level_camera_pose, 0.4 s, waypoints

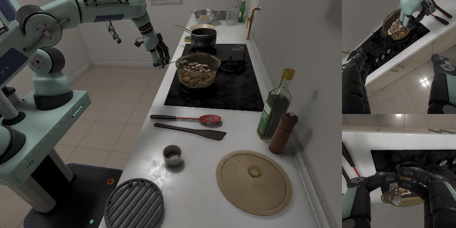R -59 411 876, 34 94 7, 20 -15 97, 0, tips 0 -13 158, 15 9 160, -15 9 160. L -244 272 1047, 73 67 -14, -52 41 -75, 152, tips 0 92 177, 15 -91 178, -15 -91 178. Camera 581, -4 64 77, 100 6 0
R485603469534594507520485597000t500500500i500500500m500500500 L439568512573567486448541425152t500500500i500500500m500500500

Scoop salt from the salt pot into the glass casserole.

R492600477532589533515460591000t500504497i500498499m500499499
